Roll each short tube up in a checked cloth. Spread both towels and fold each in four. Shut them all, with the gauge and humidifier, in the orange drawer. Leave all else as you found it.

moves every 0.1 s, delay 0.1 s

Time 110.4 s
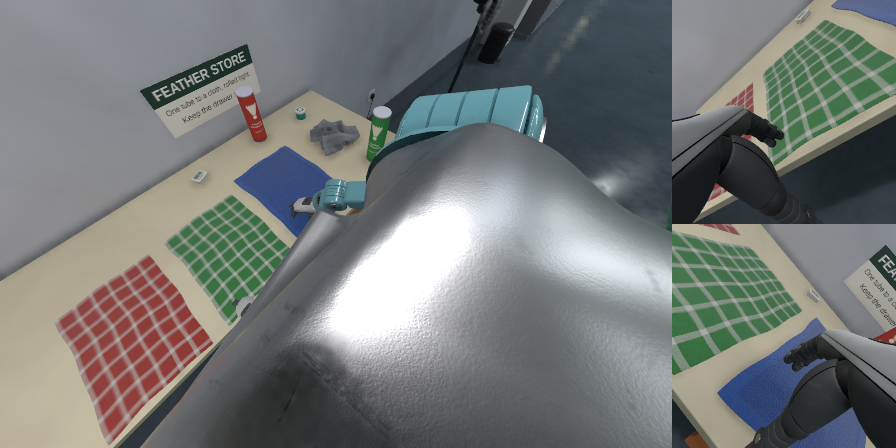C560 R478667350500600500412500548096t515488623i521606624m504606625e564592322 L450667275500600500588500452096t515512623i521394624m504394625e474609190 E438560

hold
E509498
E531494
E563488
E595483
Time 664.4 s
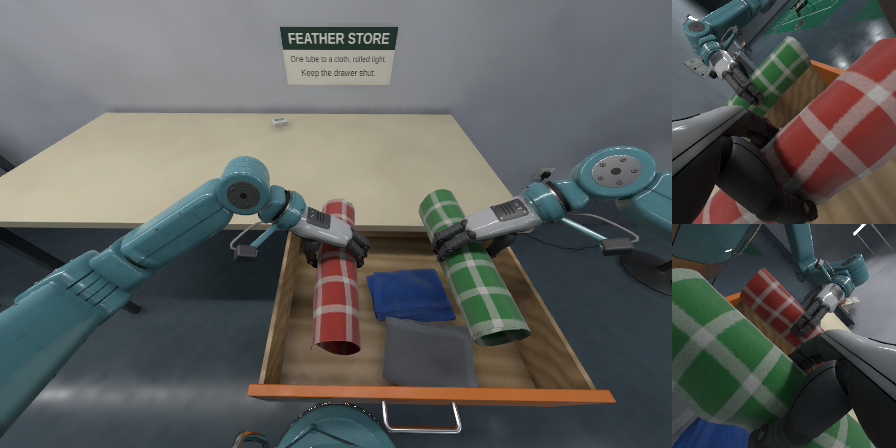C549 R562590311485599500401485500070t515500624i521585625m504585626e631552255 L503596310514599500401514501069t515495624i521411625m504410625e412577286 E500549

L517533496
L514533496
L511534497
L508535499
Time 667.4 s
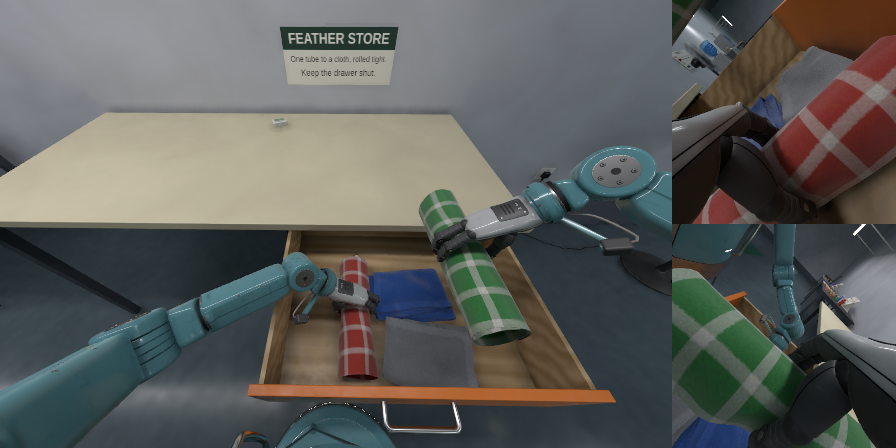C549 R562590311485599500401485500070t515500624i521585625m504585626e631552255 L515651307514599500401514501069t515495624i521411625m504410625e425597272 E500549

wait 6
Lt500488500i499507500m500504499
Lt500496500i500502500m500501499
Lt500502500i500499500m500499500
Lt500502500i500499500
Lt500502500
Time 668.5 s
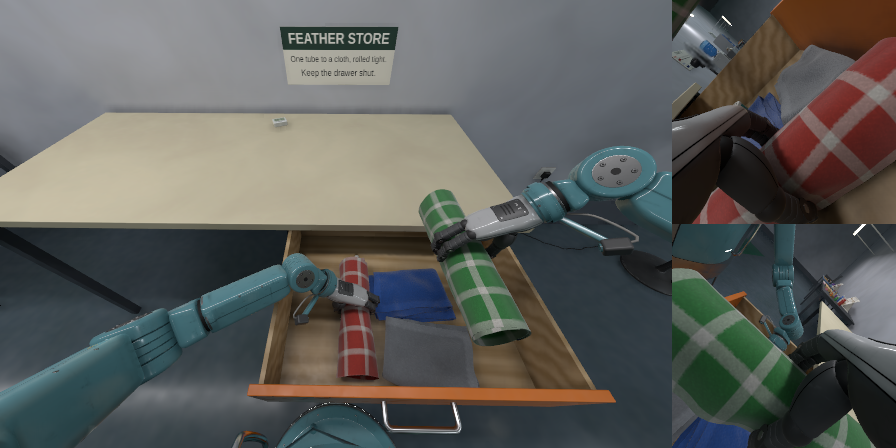C549 R562590311485599500401485500070t515500624i521585625m504585626e631552255 L515652307514599500401514501072t515496624i521410625m504409625e425597272 E500549

Lt500503500i500498500m500498500
Lt500504500i500497500m500497500
Lt500503500i500497500
hold
Lt500502500i500498500m500498500
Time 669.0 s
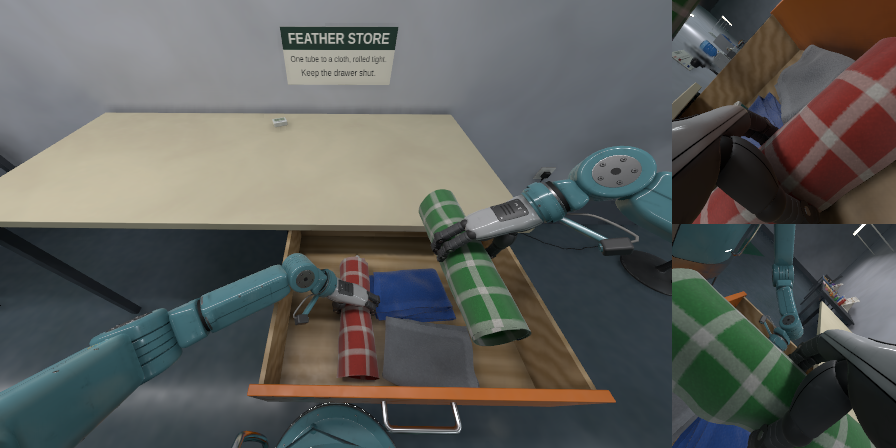C549 R562590311485599500401485500070t515500624i521585625m504585626e631552255 L515652307514599500401514501078t515500624i521407625m504407625e425597272 E500549

Lt500503500i500497500m500497500
hold
hold
Lt500502500i500498500m500498500
Lt500503500i500497500m500497500
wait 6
L500498500
L500495500
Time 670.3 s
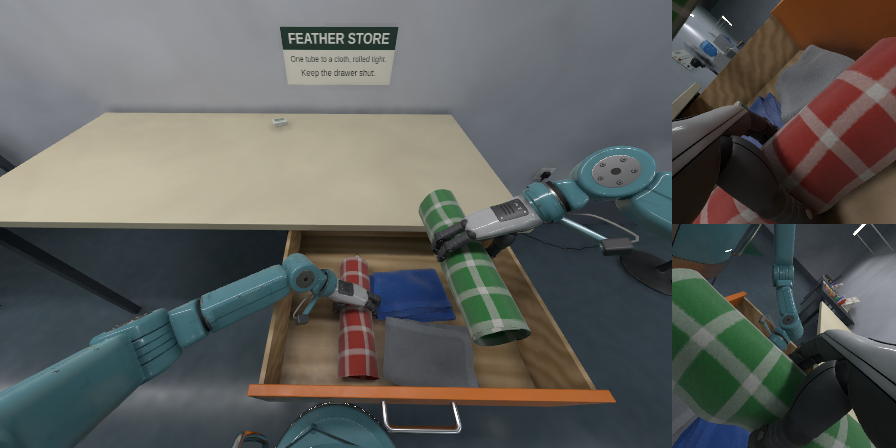C549 R562590311485599500401485500070t515500624i521585625m504585626e631552255 L515652307514599500401514501090t515506624i522401625m504401625e425597272 E500549

L499492500
L499489500
L500487500499501500500
L500486500
